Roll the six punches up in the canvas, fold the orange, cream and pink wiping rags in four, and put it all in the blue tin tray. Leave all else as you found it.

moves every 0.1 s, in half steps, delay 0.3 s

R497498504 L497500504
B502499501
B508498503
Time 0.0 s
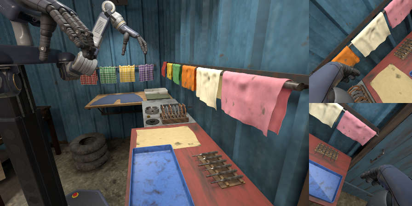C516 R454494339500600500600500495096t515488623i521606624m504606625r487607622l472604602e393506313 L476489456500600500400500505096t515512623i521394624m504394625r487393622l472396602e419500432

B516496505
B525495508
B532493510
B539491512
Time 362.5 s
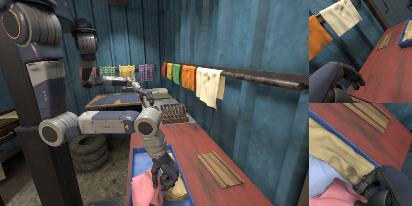C516 R503600348458590494590543511001t512540623i524555624m505558625r490543556l478542551e426549358 L487577500529593476427538557045t515483624i524423625m506423625r490460566l479461560e383531506

R500512500500500502500
hold
hold
hold
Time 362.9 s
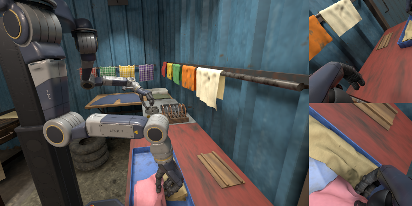C516 R505605348454588494588547511001t512540623i524555624m505558625r490543556l478542551e429549357 L487577500529593476427538557045t515483624i524423625m506423625r490460566l479461560e383531506

R498500498
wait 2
R500498500t505522490i497490496m500488494l500500501
R504498501t504512496i498495498m501493497r500498503l501499503
R506498499t503497501i500503501m501501500r500499505l501498506
R506498499t503493501i500505501m501503500r500498506l501498507
R506496501t502488501i501509501m500507500
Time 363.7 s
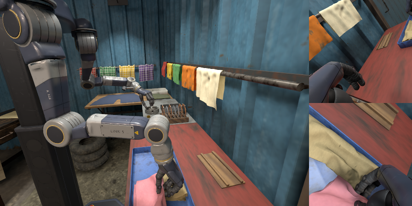C516 R505605348454588494588547510001t512540623i524555624m505558625r490543556l478542551e430549357 L487577500529593476427538557045t515483624i524423625m506423625r490460566l479461560e383531506

R506496501r500500502l501499503
R506496499t500492500i500507500m500507500r500500502l500500502
R508494500t500496500r500500502
R508492500t500495500i500506500m500506500r500500502
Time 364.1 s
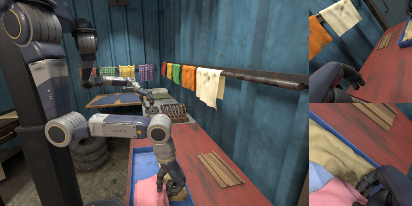C516 R507604349454588494588547510015t515532624i524562625m506562625r490540562l479539558e432548356 L487577500529593476427538557045t515483624i524423625m506423625r490460566l479461560e383531506

R508492502i500504500r500500502
R512488502t500494500i500506500m500506500
R516482501
R520476500t500494500i500506500m500506500
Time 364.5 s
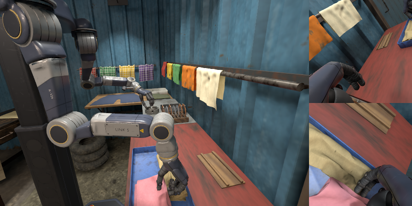C516 R509603349454588494588547510027t515526624i524568625m506568625r490541564l478539560e433548356 L487577500529593476427538557045t515483624i524423625m506423625r490460566l479461560e383531506

R522472500
R518466502t500496500i500503500
R510462502500500498500
R501458504502500492500
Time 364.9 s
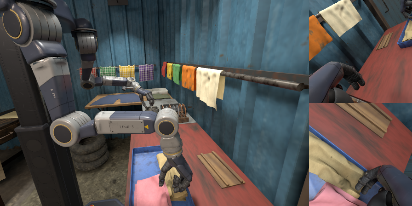C516 R513599349454588494588547510041t515519624i524575625m506575625r490541566l478539560e438547354 L487577500529593476427538557045t515483624i524423625m506423625r490460566l479461560e383531506

R494458507503500486500
R490460510504500482500
R489460512502500478500
R489462512503500476500
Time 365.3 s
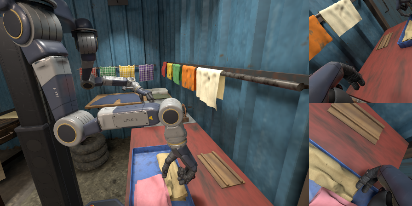C516 R515591350457590494590543511045t515517624i524577625m506577625r490541566l478539560e438547354 L487577500529593476427538557045t515483624i524423625m506423625r490460566l479461560e383531506

R490466510504500480500
R493474507503500484500
R495484505502500490500
R496492501501500494500
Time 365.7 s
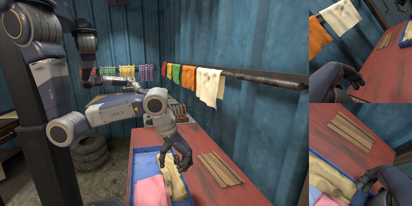C516 R514583353471596496595529512046t515516624i524577625m506577625r490541566l478539560e431548357 L487577500529593476427538557045t515483624i524423625m506423625r490460566l479461560e383531506

hold
hold
R498500500
hold
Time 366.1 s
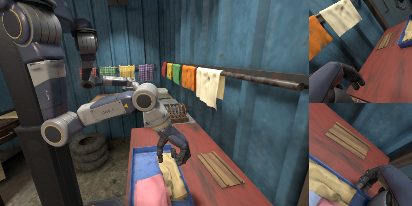C516 R513579354480598497597521512046t515516624i524577625m506577625r490541566l478539560e427549358 L487577501529593476427538557045t515483624i524423625m506423625r490460566l479461560e383531506

hold
hold
R496500499
hold
hold
R498500498
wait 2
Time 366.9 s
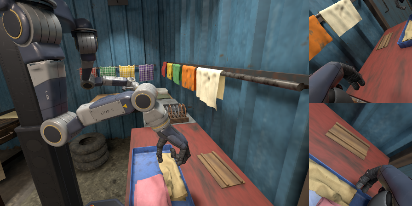C516 R513580355480598497597521512046t515516624i524577625m506577625r490541566l478539560e426549358 L487577501529593476427538557045t515483624i524423625m506423625r490460566l479461560e383531506

L499498496
L500500490
L504502478500502498500e506510489
L506502469500504498500e510516482
L508500459500506498500e513522474
L512500451498508498500e517526469
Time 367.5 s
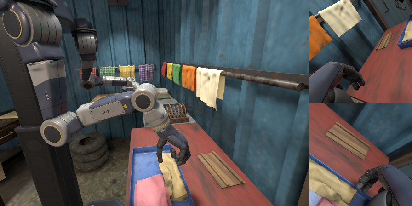C516 R513580354480598497597521512046t515516624i524577625m506577625r490541566l478539560e426549358 L488578499530593476427538557045t515483624i524423625m506423625r490460566l479461560e383531506

L515498444498508498500e520530461
L519494438501508496500e522532453
L521490435501506494500e525532448
L526486432503506495500e528532440
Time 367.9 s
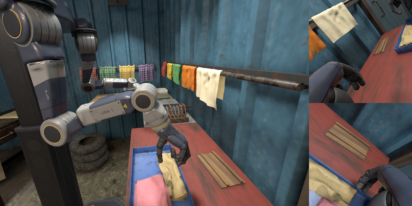C516 R513580354480598497597521512046t515516624i524577625m506577625r490541566l478539560e426549358 L491578488530592474431540561045t515483624i524423625m506423625r490460566l479461560e387537498

L531480429503506495500e536532434
L532472431504504493500e539528428
L535466436504502493500e542524423
L537460438504500493500e547520420
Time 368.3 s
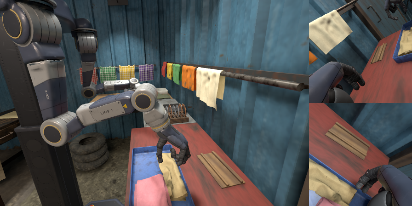C516 R513580354480598497597521512046t515516624i524577625m506577625r490541566l478539560e426549358 L496576475532591474436541565045t515483624i524423625m506423625r490460566l479461560e391542488

L538454444506498493500e550514416
L538446453506494493500e552506413
L539440461506490493500e555498411
L537436471504488493500e559492412
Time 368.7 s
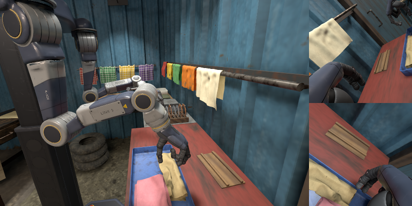C516 R513580354480598497597521512046t515516624i524577625m506577625r490541566l478539560e426549358 L506567460537590477439542567045t515483624i524423625m506423625r490460566l479461560e403549467

L533434478503486495500e559484412
L529432488503482496500e560476416
L525430499500480498500e559468422
L519432506498478500500e557462428
